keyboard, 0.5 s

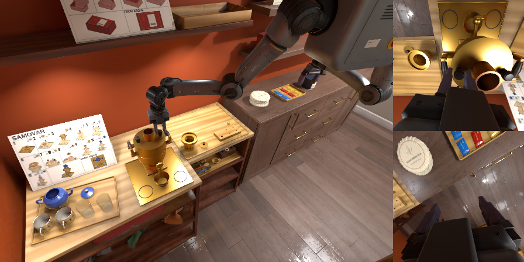R 732 623 1184, -4 99 15, 98 0 21, 94. L -168 695 768, -1 100 1, -95 -1 -32, 30. Base. Camera 1732, 2 67 74, 100 -3 0

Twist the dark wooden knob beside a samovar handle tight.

L> e3 x17
